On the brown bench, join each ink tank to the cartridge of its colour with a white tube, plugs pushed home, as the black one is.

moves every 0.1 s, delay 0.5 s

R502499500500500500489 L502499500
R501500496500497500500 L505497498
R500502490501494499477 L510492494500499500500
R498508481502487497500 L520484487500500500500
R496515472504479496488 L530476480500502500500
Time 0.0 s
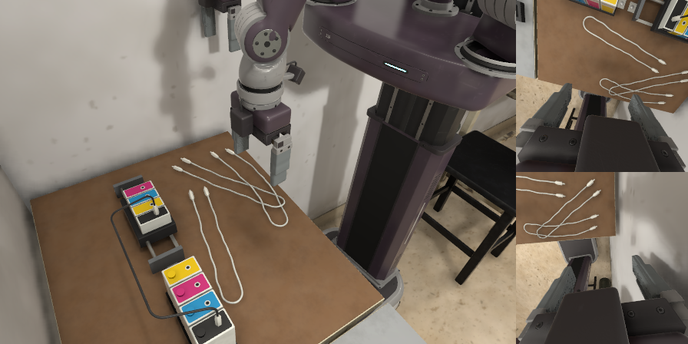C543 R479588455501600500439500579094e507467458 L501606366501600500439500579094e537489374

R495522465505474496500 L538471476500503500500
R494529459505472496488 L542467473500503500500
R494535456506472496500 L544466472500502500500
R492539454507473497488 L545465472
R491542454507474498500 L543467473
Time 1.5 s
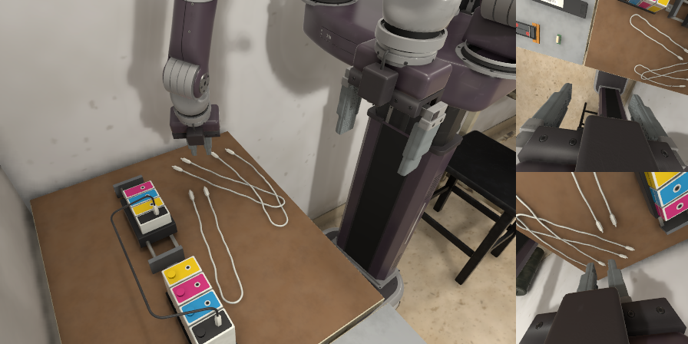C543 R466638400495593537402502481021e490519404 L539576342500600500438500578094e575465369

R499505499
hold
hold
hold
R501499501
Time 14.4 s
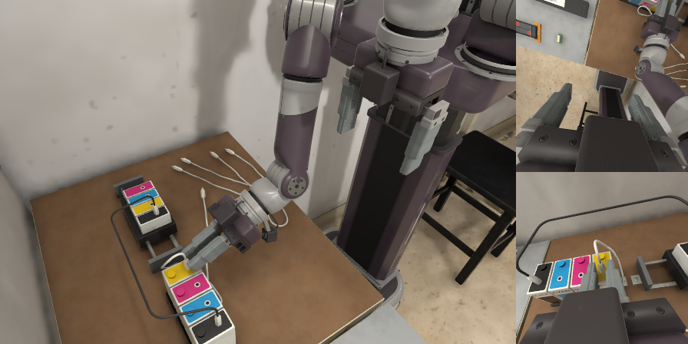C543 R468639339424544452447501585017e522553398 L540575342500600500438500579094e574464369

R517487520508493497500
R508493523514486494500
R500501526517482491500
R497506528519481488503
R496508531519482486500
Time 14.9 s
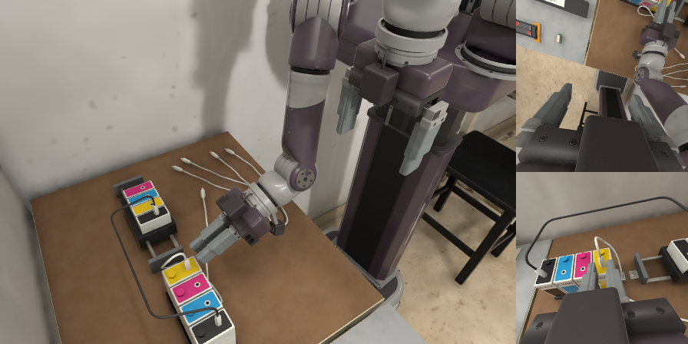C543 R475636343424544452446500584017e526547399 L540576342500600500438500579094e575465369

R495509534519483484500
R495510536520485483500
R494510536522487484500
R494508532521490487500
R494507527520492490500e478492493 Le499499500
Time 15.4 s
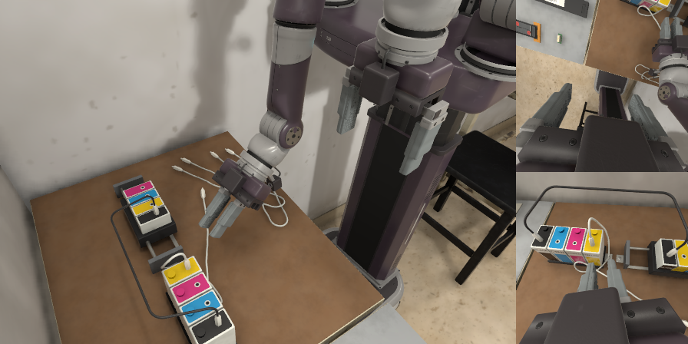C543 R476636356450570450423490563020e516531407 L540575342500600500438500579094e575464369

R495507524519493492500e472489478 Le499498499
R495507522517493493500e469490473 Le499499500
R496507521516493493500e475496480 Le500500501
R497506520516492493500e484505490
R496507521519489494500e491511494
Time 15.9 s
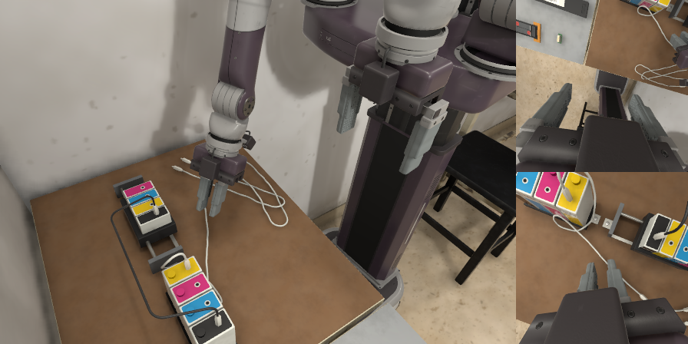C543 R474641372480594471409493541020e503524412 L540575342500600500438500578094e575464369

R495508524522486495500
R494509523524483496500
R494509520524481497500
R495510517522481498500
R495511515520481499500
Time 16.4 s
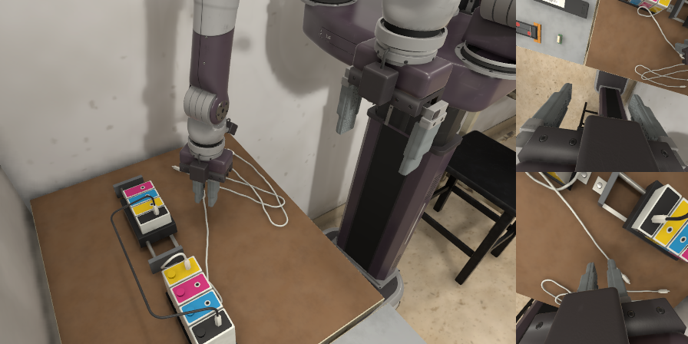C543 R472645383495600500403495524020e492523403 L540575342500600500438500579094e575464369

R497511512515486499500
R499511507509491500500
R499508503
R500503502
hold
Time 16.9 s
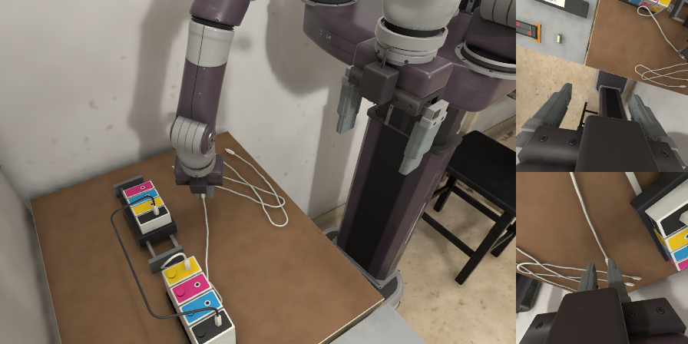C543 R469651393495592538401499490020e493537398 L540575342500600500438500579094e575464369

hold
hold
hold
hold
R500499500
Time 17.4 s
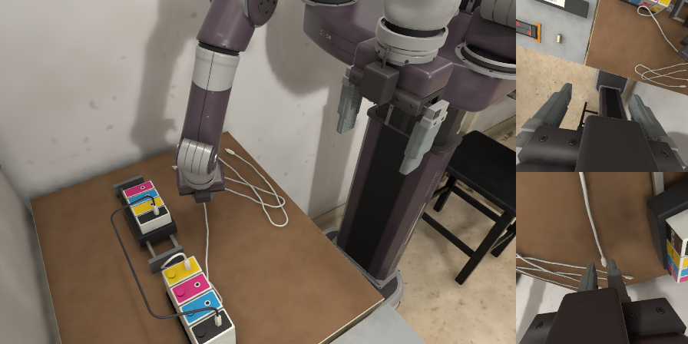C543 R468654394492589544402500482020e494543397 L540575342500600500438500578094e575464369

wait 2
R500502505
R499505509
R498509515
R497513519
R497515519
R497514515
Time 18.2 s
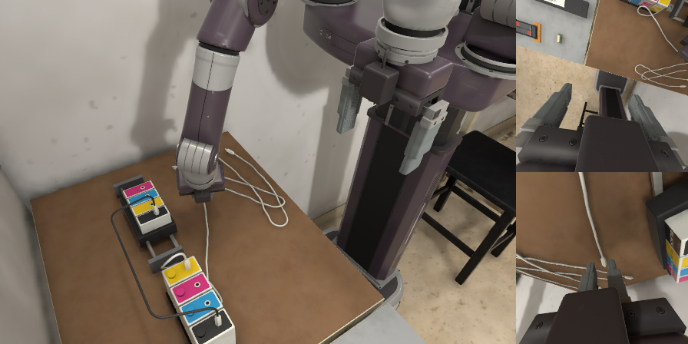C543 R468655395492589544402500482020e494543397 L540575342500600500438500579094e575464369

R498511509
R500509505
R500506502
R501503501
hold
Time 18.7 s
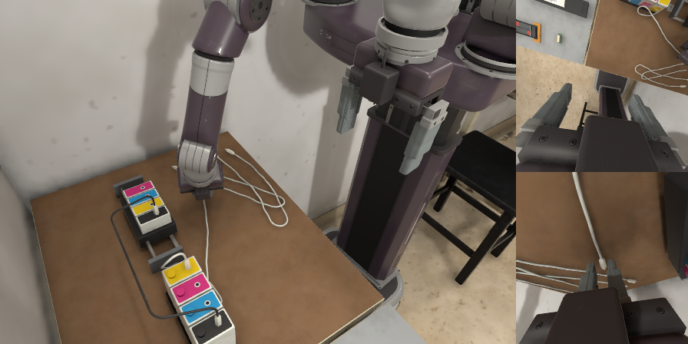C543 R466661403492589544402500482020e491547401 L540575342500600500438500578094e575464369

hold
R500501501500500500480
hold
R500501501
hold
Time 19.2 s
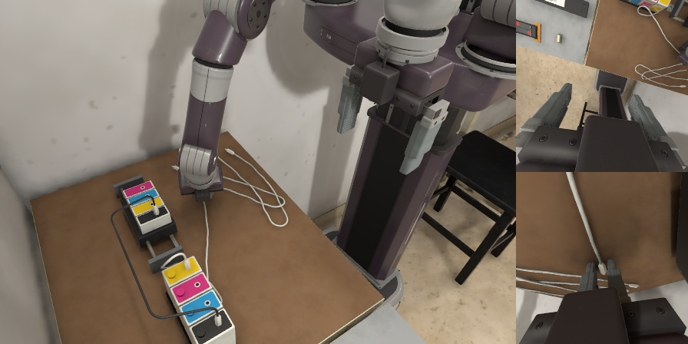C543 R466664404492589544402500482020e491550401 L540575342500600500438500579094e575464369

hold
hold
R500496501
R500488501
R501474500497504500500
R501464498493509499500
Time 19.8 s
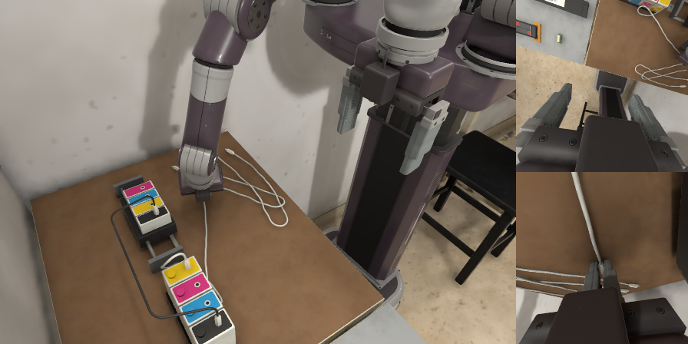C543 R466664404492589545402500482009e491550401 L540575342500600500438500578094e575464369

R502465497488515498500
R502471496484520498500
R500476494482522499500
R498479492480522500500
R497481491479520504500
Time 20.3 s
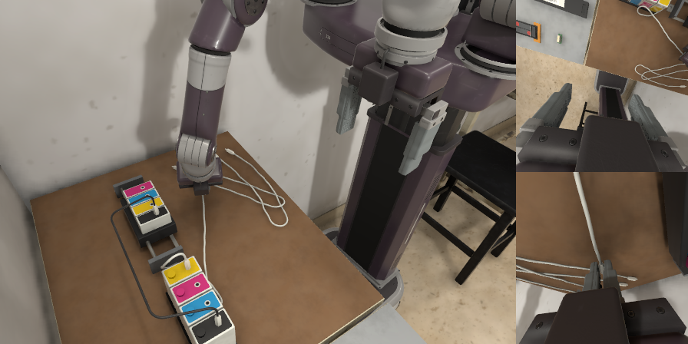C543 R466655403494591540401499488009e489539402 L540575342500600500438500579094e575464369

R496481491480518507500
R495484492484513509500
R495488494488509509500
R495491494490507509500e513495512 Le499499500
R495491494491506509500e524501520 Le499499499
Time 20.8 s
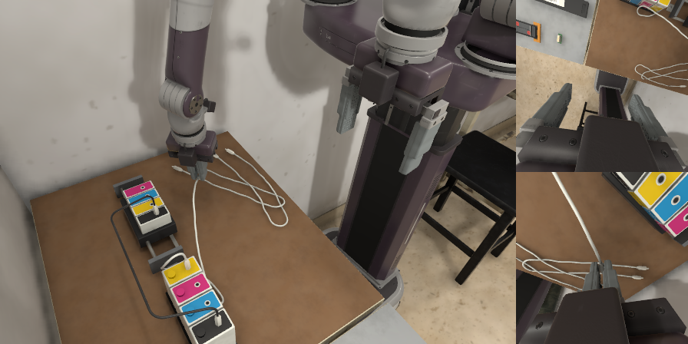C543 R466643399502600509403500524009e484520411 L540575342500600500438500578094e575464369

R494489493488508511500e527503521 Le499499499
R491487490483511515500
R489487488480512517500
R488489487480512518500
R487491487480512518500
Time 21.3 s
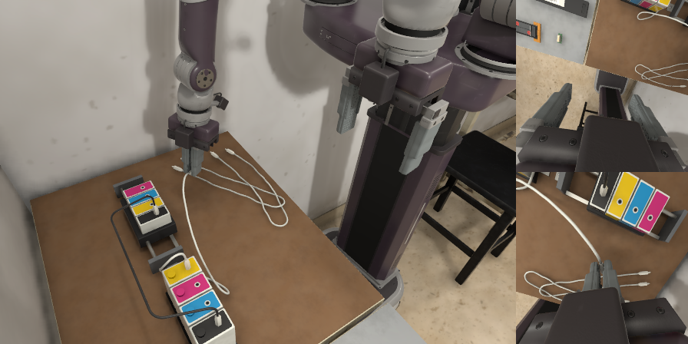C543 R463637396485598487410492542009e489514418 L540575342500600500438500579094e574464369

R486493487480512517500
R486495487479512516500
R485496488478512516500
R483498488477511514500
R482501487478510513500
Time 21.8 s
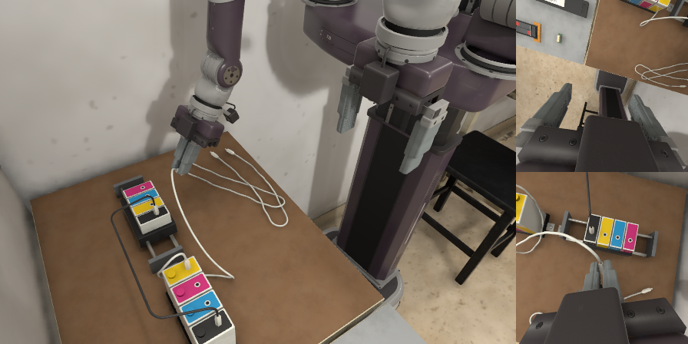C543 R456631389452580464425484564009e497517422 L540575342500600500438500578094e574464369

R484503489484507509500
R489505493492504504500
R495504497
hold
hold
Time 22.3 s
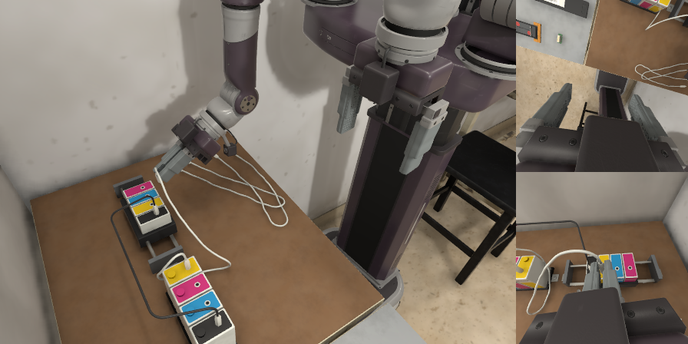C543 R446629382426547452444495582009e499534419 L540575342500600500438500579094e574464369

hold
R500502500
R499506500
R500511501
R500514501
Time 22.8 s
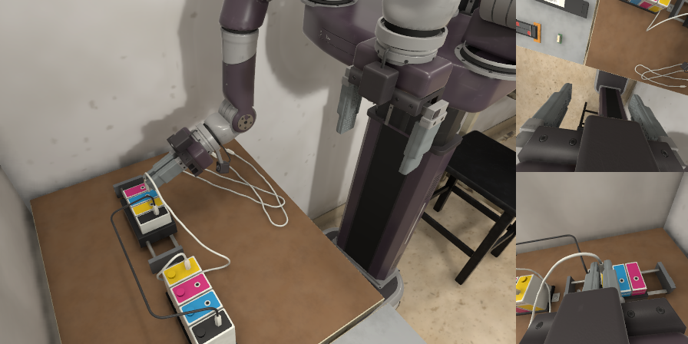C543 R443631380423541451447499585009e498540418 L540575342500600500438500579094e574464369

R500515501499500500500
R501514502
R501511502
R501508501
R501507501
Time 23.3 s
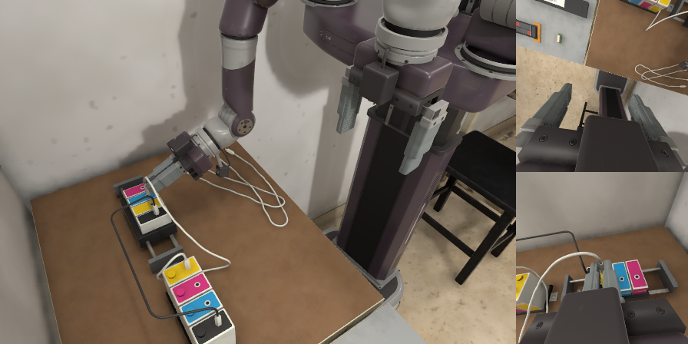C543 R443635380422540451447499585009e498544418 L540575342500600500438500579094e574464369

R501506501
R501506501
R501506501
hold
R501504501501500498500
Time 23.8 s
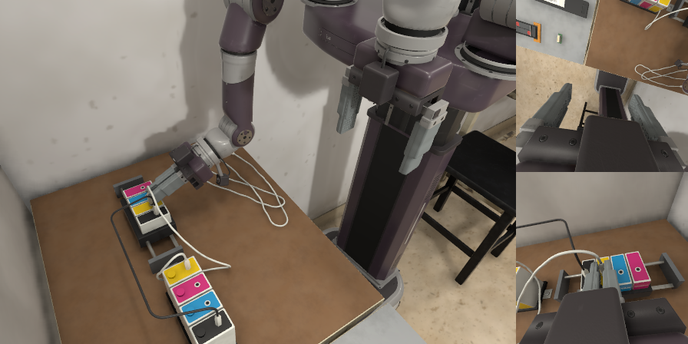C543 R443641380422540451447500585009e498550418 L540575342500600500438500579094e574464369

R501504501
hold
hold
R501506501
R501508501
